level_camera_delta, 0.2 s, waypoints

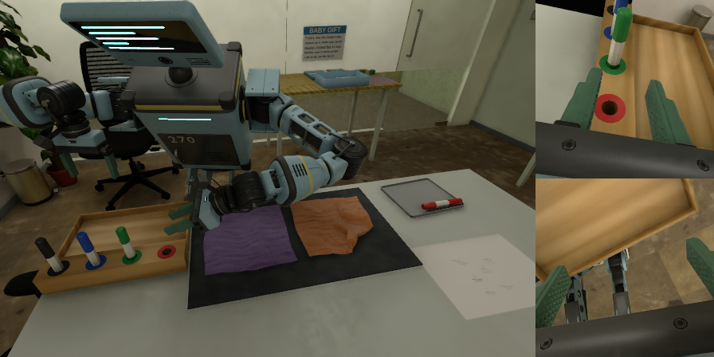R -489 391 634, -1 100 0, -100 -1 8, 110. L -241 450 493, -92 39 -10, -11 -1 99, 42. Base. Camera 1351, -1 55 83, 100 2 0

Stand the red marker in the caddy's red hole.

R500500500 L552489514501500489492 B500500500
